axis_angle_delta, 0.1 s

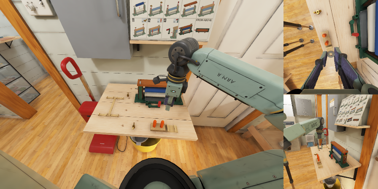R 555 17 189, -1 -1 -100, 100 4 -1, 20. Base. Head 21 43. Camera 233 30 539, 68 26 -69, 36 -93 0

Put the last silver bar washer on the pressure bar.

position: 2.2 4.4 4.1; gripper: 1.5
base: 0.0 0.0 0.0
head: -0.1 -0.1
